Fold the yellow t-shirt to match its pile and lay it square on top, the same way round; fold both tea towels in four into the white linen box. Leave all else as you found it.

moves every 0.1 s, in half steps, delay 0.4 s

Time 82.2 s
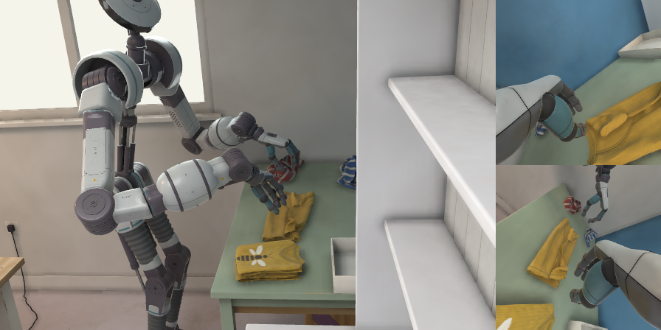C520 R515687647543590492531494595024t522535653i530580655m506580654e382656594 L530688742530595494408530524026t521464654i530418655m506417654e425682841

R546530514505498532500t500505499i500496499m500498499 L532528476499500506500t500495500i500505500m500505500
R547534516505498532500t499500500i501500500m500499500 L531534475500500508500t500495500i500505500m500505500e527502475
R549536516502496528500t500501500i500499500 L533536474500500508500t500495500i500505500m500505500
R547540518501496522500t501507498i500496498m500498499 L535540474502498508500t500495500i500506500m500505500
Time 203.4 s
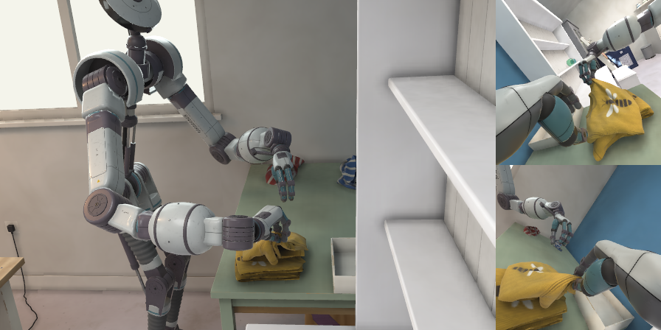C520 R511680588532584544550445568000t523553653i531570656m504559654e385655593 L522680659509589455483546587048t521477653i530408654m506408654e460681798

R509404531495494505500e517466478 L522486589507470503500e463512537
R509406531497492503500e522468481 L523492585507474503500
R510400535498492500500 L526488580507476503500
R510402537498492502500 L525492576507476505500
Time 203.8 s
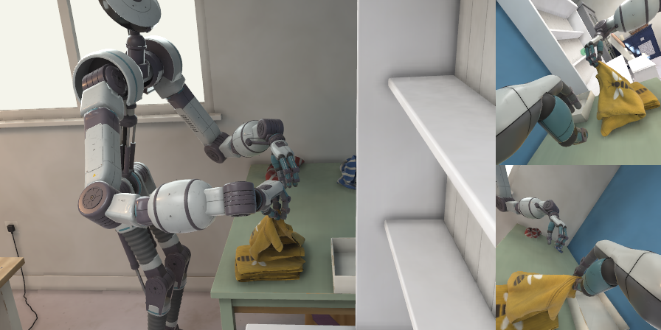C520 R511661594528588539550452572000t523553653i531570656m504559654e384647587 L525675678517590460464543583048t521477653i530408654m506408654e452683809

R511404539498494502500 L525494572507476505500
R511406539500494500500 L526494568507476505500
R510410543500492500500 L526492570507476503500
R513410548498492502500 L528494571507476505500
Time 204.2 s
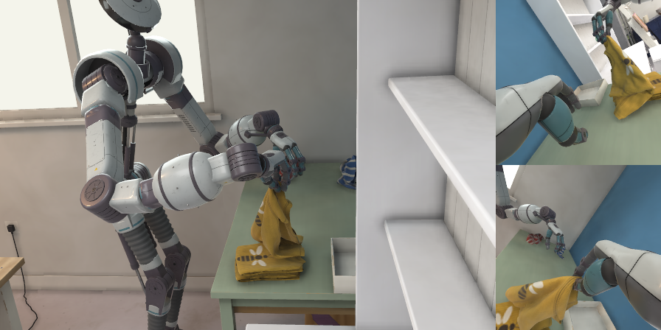C520 R513641601524589538547455576000t523553653i531570656m504558654e390640584 L531673696521592467448539576048t521477653i530408654m506408654e447684816

R517412556498492502500 L531494575507476505500
R518418562498492500500 L534494578505474505500
R520428569500490500500e555474508 L535496584505472503500e486500518
R521432575500490500500 L535494584504472501500
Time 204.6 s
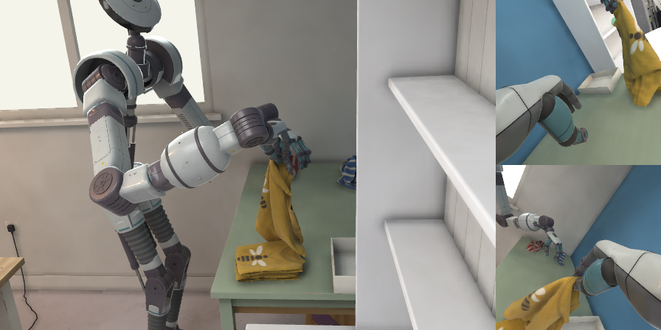C520 R515621610521590538544457579000t523553653i531570656m504558654e399634582 L536672711523594475435534568048t521477653i530408654m506408654e445684821

R522438579502492500500 L535494580502474502500
R524444581502492500500 L536494576502476502500
R525448585500492500500 L539494573502478502500
R528450588500494500500 L539494571502478502500
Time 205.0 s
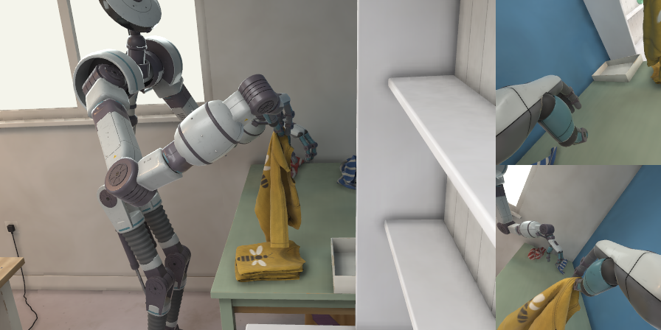C520 R519605624518591538539458582000t523553653i531570656m504558654e411629584 L544671728525595482422530555048t521477653i530408654m506408654e442683825

R527458590502494500500 L536498570502478502500
R527462590502494500500 L536498568502478502500
R525464591502492498500 L537496563502478502500
R527470594500492498500 L536496561502476502500
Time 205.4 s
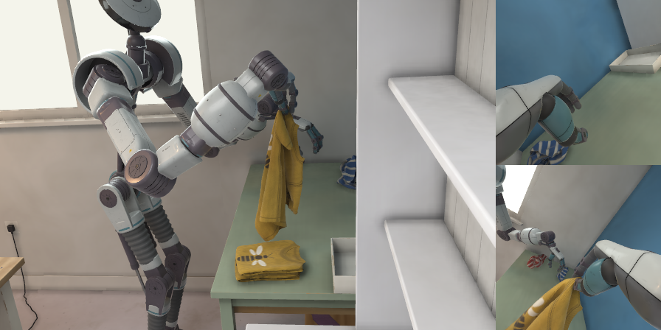C520 R525594642515591539534458584000t523553653i531570656m504558654e425625589 L552669744526596487413529541048t521477653i530408654m506408654e442682829

R528478598500492500500 L534498558502476502500
R527486601502492500500e554490541 L533498556500478502500
R526492599502494500500 L530498553500482502500
R524496597502496498500 L529498549502488500500
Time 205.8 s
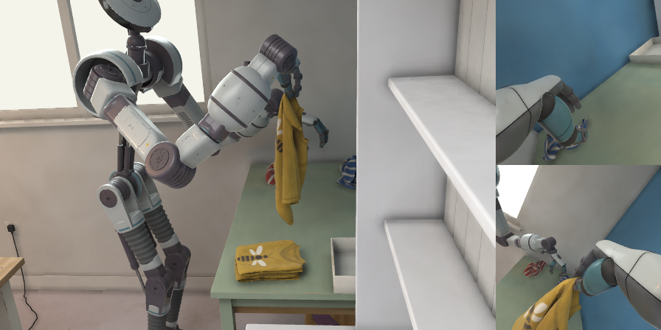C520 R530587662513591540529458586000t523553653i531570656m504558654e439623597 L560669758526596492407527527048t521477653i530408654m506408654e442681831

R524498597502496498500 L527500545502492500500
R524502599500494500500 L527500547502492500500
R525502601500494500500 L527500545500492500500
R525502601502494498500 L526500541500492498500
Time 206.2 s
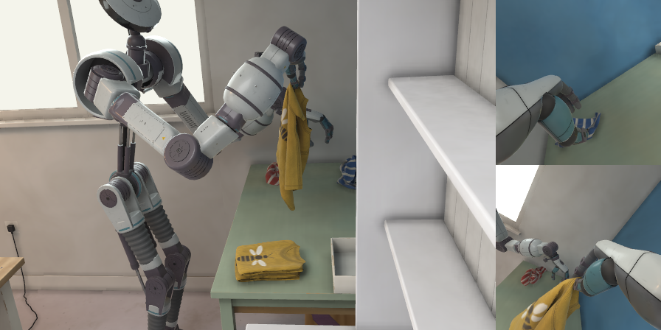C520 R536585683511591541525458587000t523553653i531570656m504558654e450621606 L566669770525597496404526515048t521477653i530408654m506408654e444680831

R522500599502496498500 L523500540500492498500
R522502599502496500500 L522500536500492500500
R522502599500496500500 L522498532500492500500
R522506599500496498500 L521502530502492500500
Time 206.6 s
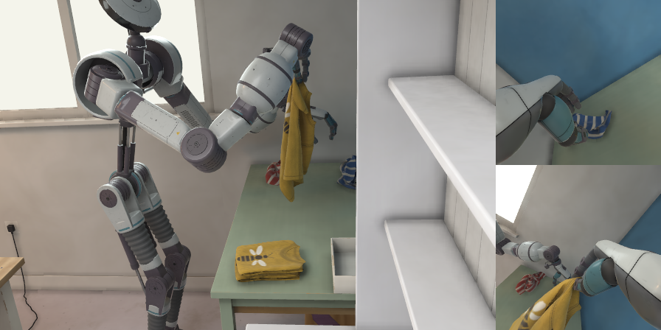C520 R542585704509591541521458588000t523553653i531570656m504558654e460620618 L572669779526597497404526509048t521477653i530408654m506408654e445678833

R521506592502496498500 L518500527502492500500
R518506580502496500500e527492547 L515498521500494500500
R515504564502496500500 L512498516500496498500
R511502549500498498500 L508500510500496498500
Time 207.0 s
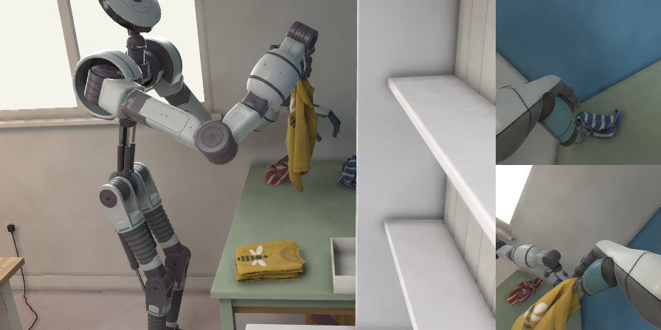C520 R547586725508591541518458589000t523553653i531570656m504558654e469619631 L577669786525597499403526504048t521477653i530408654m506408654e447677834

R504502528
hold
R500500498502500500500
hold
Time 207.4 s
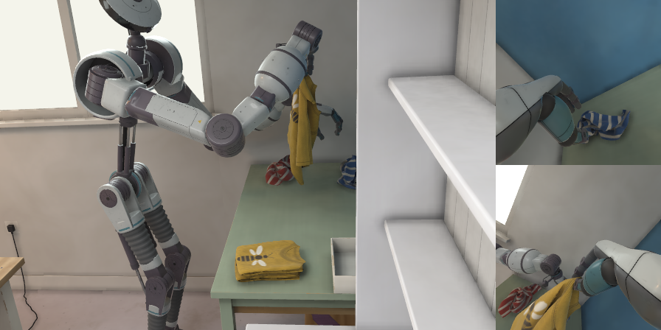C520 R550587739506591542516458589000t523553653i531570656m504558654e475617640 L580669790526597500403526500048t521477653i530408654m506408654e448677834

hold
hold
hold
hold
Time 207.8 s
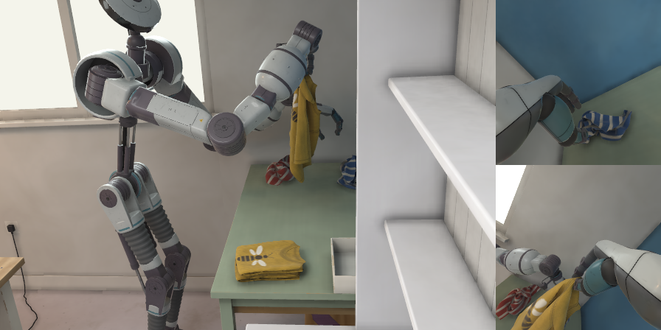C520 R550587740507591542516457589000t523553653i531570656m504558654e475617641 L580669790526597500403526500048t521477653i530408654m506408654e448677834

hold
L500500500
hold
hold
